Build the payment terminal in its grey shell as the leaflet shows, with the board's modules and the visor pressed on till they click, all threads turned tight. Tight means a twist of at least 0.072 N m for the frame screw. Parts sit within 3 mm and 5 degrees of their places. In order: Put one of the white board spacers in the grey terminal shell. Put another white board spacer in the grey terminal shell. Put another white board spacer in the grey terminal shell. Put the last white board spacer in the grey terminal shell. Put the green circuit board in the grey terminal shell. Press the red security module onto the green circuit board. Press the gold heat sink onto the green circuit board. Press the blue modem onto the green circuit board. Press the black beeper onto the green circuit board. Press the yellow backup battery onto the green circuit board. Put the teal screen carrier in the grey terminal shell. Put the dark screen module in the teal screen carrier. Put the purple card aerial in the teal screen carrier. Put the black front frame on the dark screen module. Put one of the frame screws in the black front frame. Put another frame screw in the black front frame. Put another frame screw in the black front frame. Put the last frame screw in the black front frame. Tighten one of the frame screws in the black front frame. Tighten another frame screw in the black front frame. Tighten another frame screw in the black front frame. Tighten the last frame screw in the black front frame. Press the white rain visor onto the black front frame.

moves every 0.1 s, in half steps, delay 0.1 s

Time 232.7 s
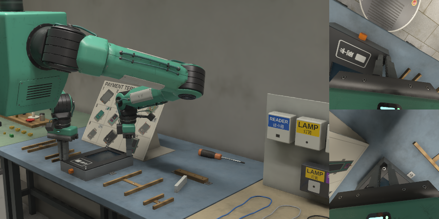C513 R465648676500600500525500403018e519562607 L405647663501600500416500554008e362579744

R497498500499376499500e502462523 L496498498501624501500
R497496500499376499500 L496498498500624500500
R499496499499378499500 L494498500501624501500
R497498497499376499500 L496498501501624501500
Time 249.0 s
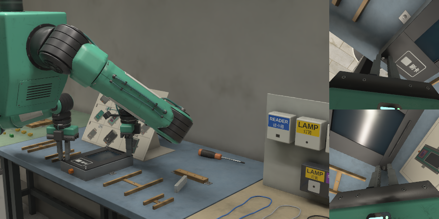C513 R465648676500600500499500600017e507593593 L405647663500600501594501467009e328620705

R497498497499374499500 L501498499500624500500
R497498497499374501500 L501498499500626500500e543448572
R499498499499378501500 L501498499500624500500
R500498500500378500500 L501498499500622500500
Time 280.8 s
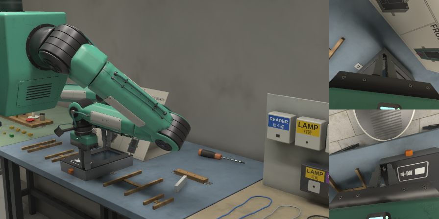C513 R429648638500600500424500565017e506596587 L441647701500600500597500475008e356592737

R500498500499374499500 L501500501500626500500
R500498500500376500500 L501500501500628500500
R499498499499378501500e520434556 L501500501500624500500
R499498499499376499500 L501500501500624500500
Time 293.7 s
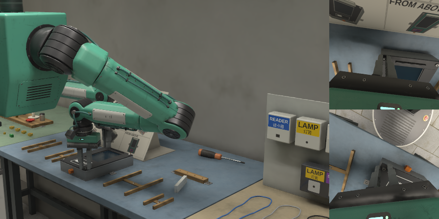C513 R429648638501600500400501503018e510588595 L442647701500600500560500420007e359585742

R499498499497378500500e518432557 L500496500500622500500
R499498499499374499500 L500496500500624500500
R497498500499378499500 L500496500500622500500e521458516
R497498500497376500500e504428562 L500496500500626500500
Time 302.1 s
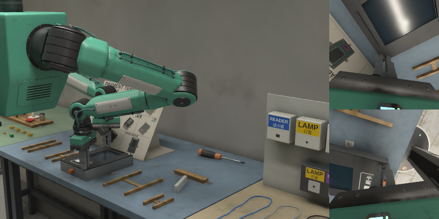C513 R428648638500600500458500409008e514571611 L442647701499600500401499489007e367565749

R502498493500622500500
R500498492500618500500
R500498492499596501500
R499498490499574501500e490532466
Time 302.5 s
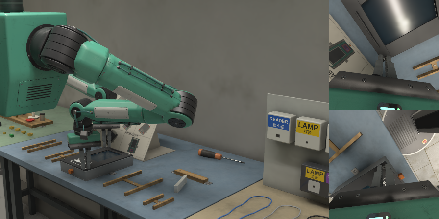C513 R429648639500600501404501472008e512584598 L442647701500600500400500490007e367565749

R497498491499562501500
R497500491499560501500
R497500491499558501500
R496500493499558501500
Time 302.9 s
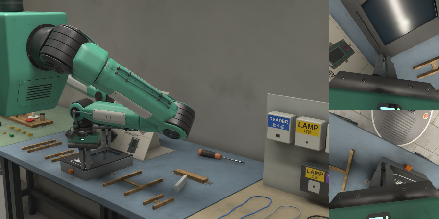C513 R429648638500600501402500520008e509591592 L442647701499600500400499490007e367565749

R497500494499558501500
R497500494499560501500
R497502494500560500500e485524476
R497502494500560500500
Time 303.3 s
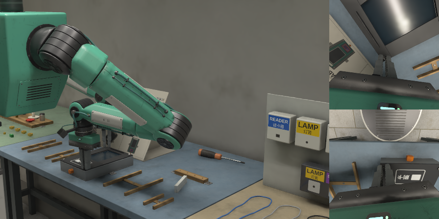C513 R429648638500600500419500558007e506597587 L442647701499600500400500490007e367565749

R497502494499558501500
R499502496500556503500
R499502496500536500500
hold
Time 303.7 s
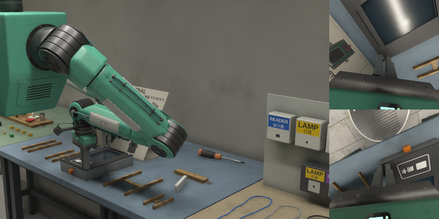C513 R429648638500600500449500586008e502602582 L442647701500600500400500490007e367565749

hold
R500502494499522501500 L501502499500520500500
R500502494499540501500e496508490 L501502499500538500500
R500502494500532500500 L500502497500532500500
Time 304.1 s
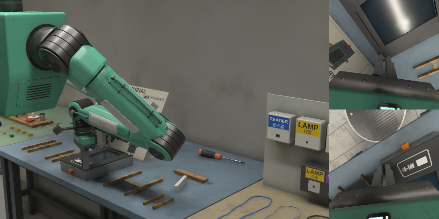C513 R428648638500600500459500591007e501604580 L442647701499600500400499495007e367565749

R502502496
L500502497
hold
R502502496499506499500 L500502497500504500500
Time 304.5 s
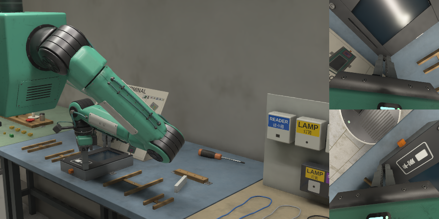C513 R428648638500600500472499596007e500604580 L442647701500600500400500509007e367564749

R502502496500522500500 L500502497500522500500
R502502496500538500500e489512486 L500502497500538500500
R500502494500530500500 L500502497500530500500
R500502494499514499500
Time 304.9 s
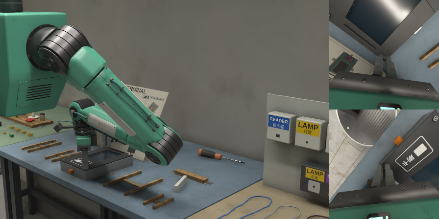C513 R428648638500600501488499599007e499606578 L442647701500600500403500526007e368563749

hold
hold
L500502497500522500500
L500502497500540500500
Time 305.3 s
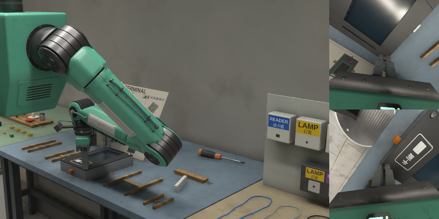C513 R428648638500600501491499600007e498606578 L442647701500600500404500529007e368563749

L499502496500532500500
L499502496
hold
hold
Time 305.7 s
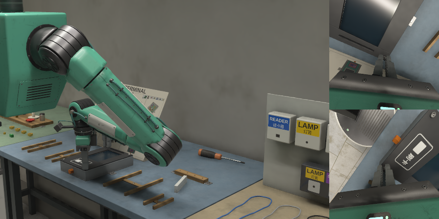C513 R428648638500600501491499600007e498606578 L442647701500600500411500546007e369561750

L499498499
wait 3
L499500496501450499510
L499502496501400499500
L499502496501380499500
L500500497500376500500e486534491
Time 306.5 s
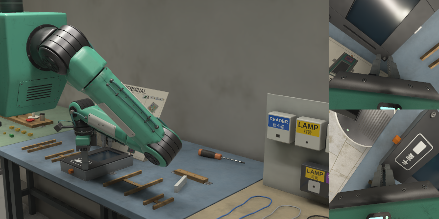C513 R428648638500600501491499600007e498606578 L442647701500600500401500513017e367565749

L500500497500374500500
L499500499501374499500
L499498499501378499500
L500498497500378500500e490534487
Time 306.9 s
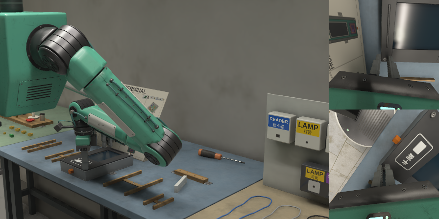C513 R428648638500600501491499600007e498606578 L442647701500600500428500431017e363572747

L500500497500376500500
L500498497501376499500
L500498497501376499500e488536481
L500498497500378500500
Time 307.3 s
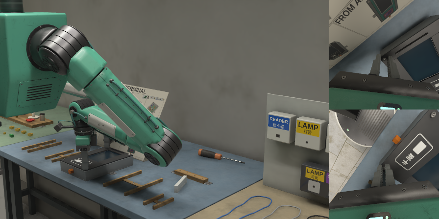C513 R428648638500600501491499600007e498606578 L442647701500600500509500400017e360580744

L500500497500378500500
L500500497501388499483
L499498499501452499500
L500498497500524500500e508486509
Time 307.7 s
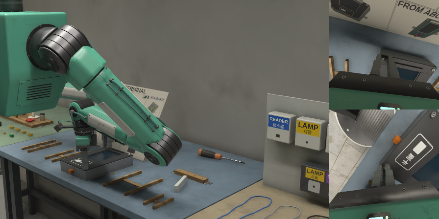C513 R428648638500600501491499600007e498606578 L442647701500600500582500443008e357588739

L500500497500560500500
L500500497500568500500
L500500497500570500500
L500500497501568501500
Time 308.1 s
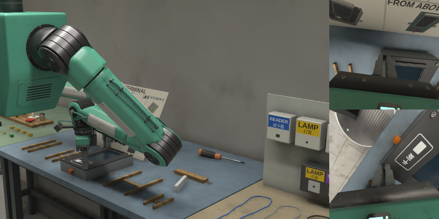C513 R428648638500600501491499600007e498606578 L442647701500600500562500421008e358585741

L499500499501568501500
L499500499500568500500
L499500499499568501500e511474512
L499500499501568501500
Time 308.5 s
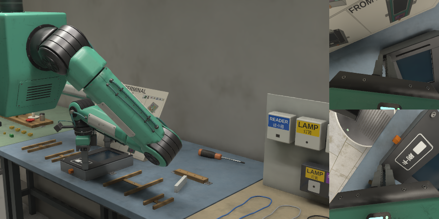C513 R428648638500600501491499600007e498606578 L442647701500600500517500402008e360581743

L499500499501566501500
L497500500501568501500
L499500501500568500500
L499500501500568500500
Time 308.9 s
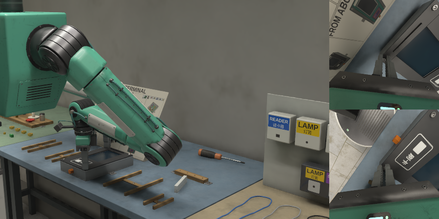C513 R428648638500600501491499600007e498606578 L442647701500600500470500405008e362576745

L499500501501568501500
L499500501501568501500e515476508
L500500503500568500500
L501500501500568500500
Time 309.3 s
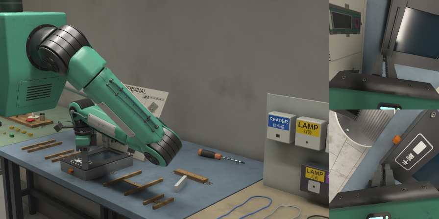C513 R428648638500600501491499600007e498606578 L442647701500600500428500430008e364572747

L501500501501568499500
L501500501501562499500
L501500501501540499500
L501500501503516500500
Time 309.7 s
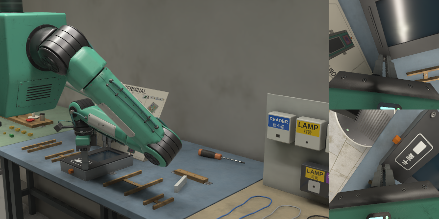C513 R428648638500600501491499600007e498606578 L442647701500600499404500471008e365568748

hold
hold
L501500501500522500500
L501500501500542500500e510484502
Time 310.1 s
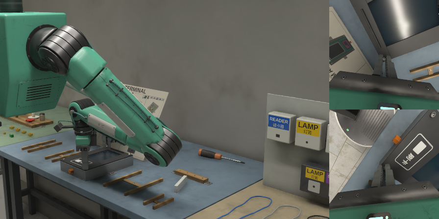C513 R428648638500600501491499600007e498606578 L442647701500600500402500479007e366568748

L501500499500534500500
L501500499
hold
hold
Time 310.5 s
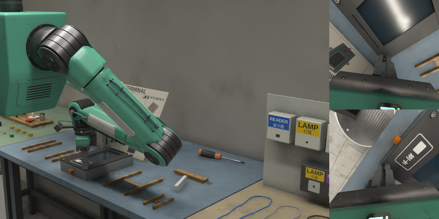C513 R428648638500600501491499600007e498606578 L442647701500600499400500499007e367565749

R499498499500500500500 L499498499
hold
hold
hold
R500498497500500500510 L500498497500500500510
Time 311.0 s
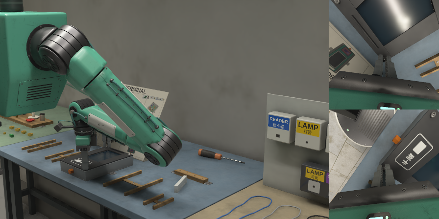C513 R428648638500600501491499600007e498606578 L442647701500600500400500499007e367565749

hold
R499500499
hold
R500490497e508490509 L497492500500498500500
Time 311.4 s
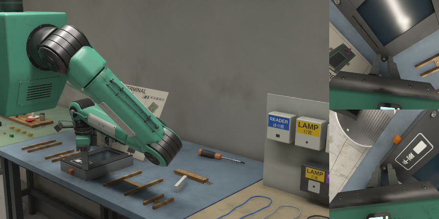C513 R429648638500600501491499600017e498606578 L442647701500600500400500499017e367565749

R504468496500498500500e528470526 L493476501501492499500
R520456492500492500511e540456520 L480464505501478499540
R551464487499480499500 L454466513500450500540
R583480483499468499500 L429472521500424500540
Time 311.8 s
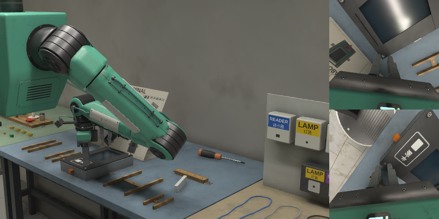C513 R430643637500600501489499599025e503601581 L440643701500600500400500492018e364564750

R607492479500460500500 L412474523500408500519
R620496475500456500500 L406474526500400500500
R624498474500454500500 L404474527501396501500e392490508
R625500475499454499500 L400472528501394501500e390484502
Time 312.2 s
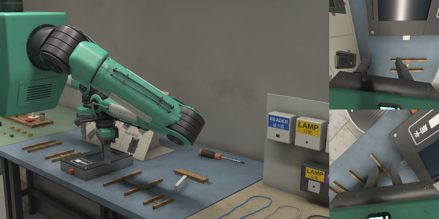C513 R451640634500600500463500593028e516585566 L423637707501600500424500435059e345564753

R624500477499454499500 L402472527500396500500e390482494
R624500477500454500500 L404474527500398500500e387480488
R625500475500454500500 L404474527500398500500e386476481
R625500475500454500500 L410476524500404500500e399470477
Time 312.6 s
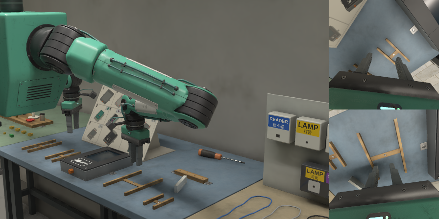C513 R478640629500600500434500575028e522568548 L403632713500600500490500400059e320560752

R625500475499452499500 L426480520500420500500
R617500478499454499500 L447492514500444500500
R602500480500460500500 L471510508500468500500
R580506485500470500500 L489520502499486501500
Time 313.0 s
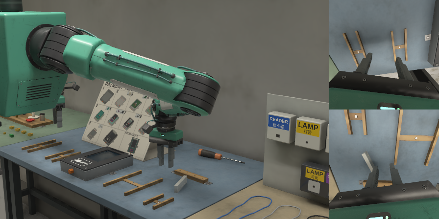C513 R504641624500600500413500550028e522557537 L387628717501600500546500411059e301554747

R546518490501482499500 L497514500
R519524496
R503514497
hold
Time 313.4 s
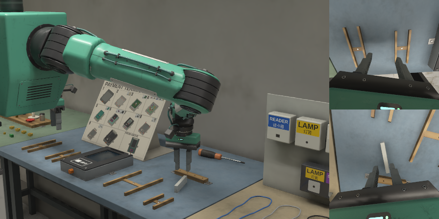C513 R516644622500600500407499536028e521556535 L386631718500600499552500415059e300555747

hold
hold
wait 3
L497500500
hold
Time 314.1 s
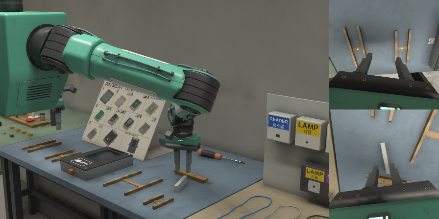C513 R516645622500600500407500536028e521556535 L386631718500600500552500414059e300555747

hold
L499498499
R499500499
R493512496
R486526494
R486540494e502510514
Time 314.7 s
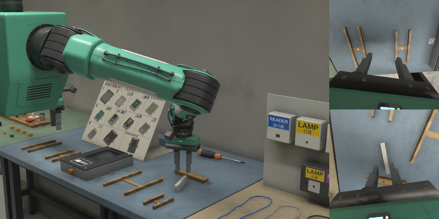C513 R515646622500600500407500536028e521556535 L386631718500600500552500414059e300555747

R494546497e502514517
R499540499
R499530499
R499516499
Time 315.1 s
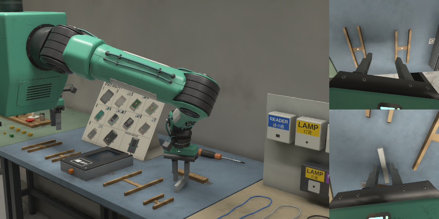C513 R514655621500600500407500536028e521559537 L386631718500600500552500414059e300555747

R499504499500500500472
hold
hold
hold
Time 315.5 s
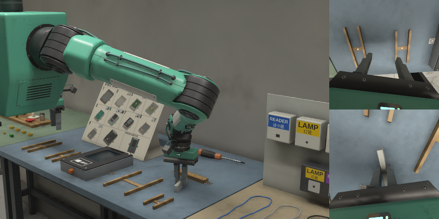C513 R514657621500600500407500536011e521560538 L386631718500600500552500414059e300555747

hold
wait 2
R497478500
R494452503500498500500
R480440519500488500500
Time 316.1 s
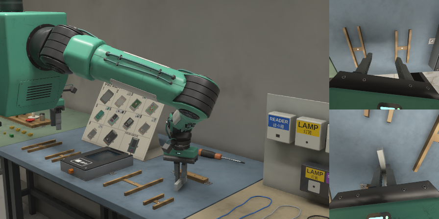C513 R514654621500600500407500536011e521560538 L386631718500600500552500414059e300555747

R459446538499478499500
R440460562499468499500
R426476578500462500500
R417484587500456500500e515528601
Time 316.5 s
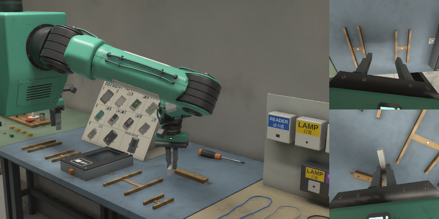C513 R504644631500600500402500519011e523559543 L386631718500600500552500414059e300555747

R417486587500454500500e512524609
R415484585500456500500e507522612
R417484584500456500500
R417486584500456500500
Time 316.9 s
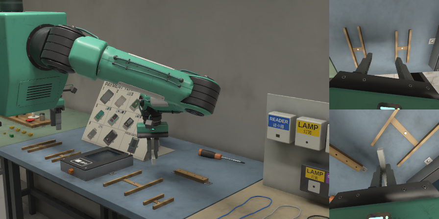C513 R487641650500600500401500486011e525564564 L386631718500600500552500414059e300555747

R415488585501456501500
R415486585501456501500
R418484585500456500500
R417484584500454500500
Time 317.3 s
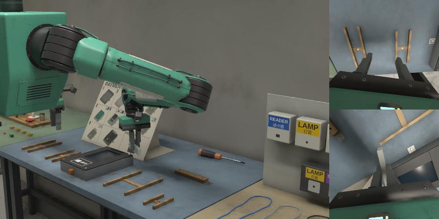C513 R470639668500600500411500455011e522569589 L386631718500600500552500414059e300555747

R418486582500456500500
R433492569500464500500
R446502554501472501500
R469518529501482501500
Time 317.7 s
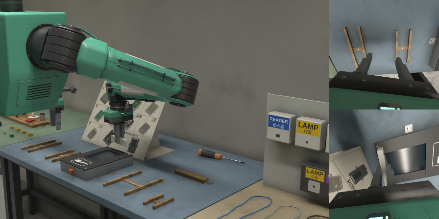C513 R454637684500600499427500431011e514569612 L386631718500600499552500414059e300554747

R487532510
R500526500
R500510497
hold
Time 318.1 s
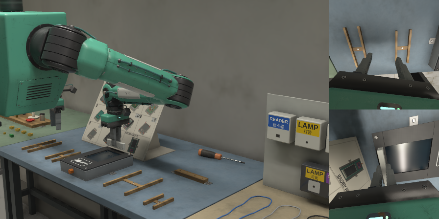C513 R451642687500600500431500427011e510572617 L386631718500600499552500414059e300555747

hold
hold
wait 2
R502498496
hold
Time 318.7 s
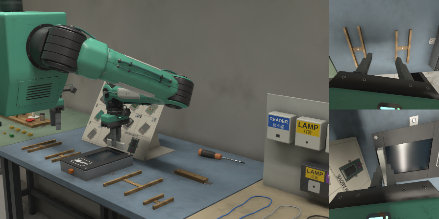C513 R451642687500600500431500427011e510572617 L386631718500600499552500414059e300555747

hold
hold
R504502499
R506506500
R504508499
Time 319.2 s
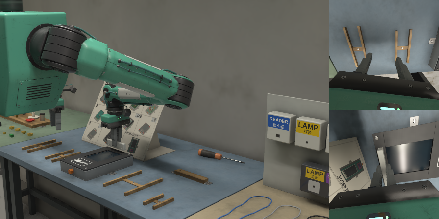C513 R452643687500600500431500427011e511572616 L386631718500600499552500414059e300555747

R500506497
R500506494
R502506493
R502512496
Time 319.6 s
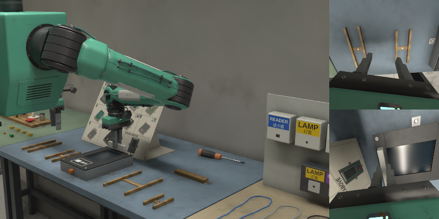C513 R452644687500600500431500427011e510573616 L386631718500600499552500414059e300555747

R500516497
R502522496
R502524496
R502526496
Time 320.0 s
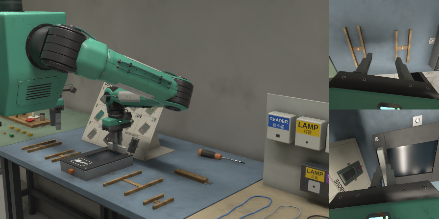C513 R452646687499600500431500427011e510574616 L385631718500600500552500414059e300554747

R502522496
R502516496
R502510496
R502504496
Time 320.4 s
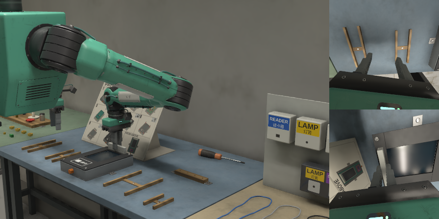C513 R452646687499600500431500427011e510574616 L386631718500600499552500414059e300555747

R502502496
R502500496
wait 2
R502500496500500497510
R502500496499500499507
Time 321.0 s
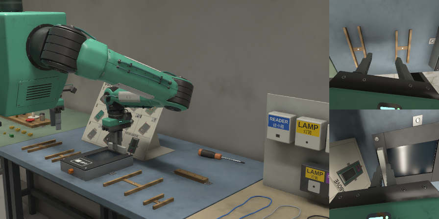C513 R452646687499600500431500427011e510574616 L386631718500600499552500414059e300555747

hold
hold
R499486496e506488503
R502464493501496499500
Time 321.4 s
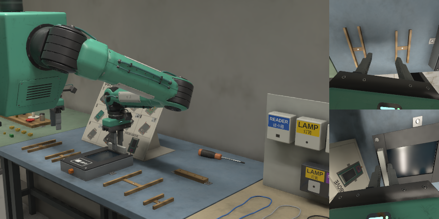C513 R453646687500600499431499427018e510574616 L386631718500600499552500414059e300555747

R512454472501480499540
R530460439500454500540
R547472409500432500540
R554478394500418500528
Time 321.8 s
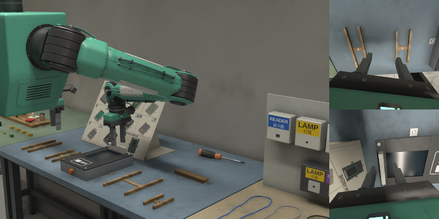C513 R455639681500600500444500417052e515567611 L386631718500600499552499414059e300555747

R559480387499412499500
R557478386497412500500
R557478386497410500500
R559478384497410500500
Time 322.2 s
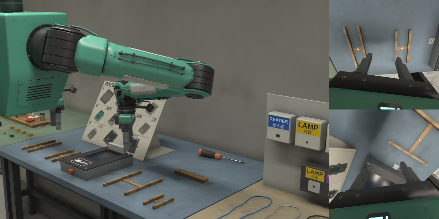C513 R467634659500600500502500400080e526557590 L386631718500600499552500414059e300555747

R559480384499410499500e515440373
R557480386499412499500
R554480394497416500500
R545484411497430500500
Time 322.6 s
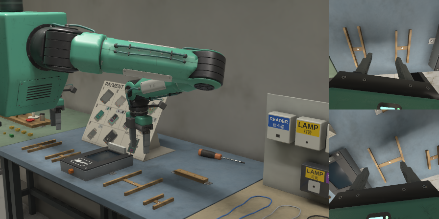C513 R480630635500600501562500422080e529545562 L386631718500600499552500414059e300554747

R532496437499450499500
R518514464499472499500
R506520486499488499500
R500512497
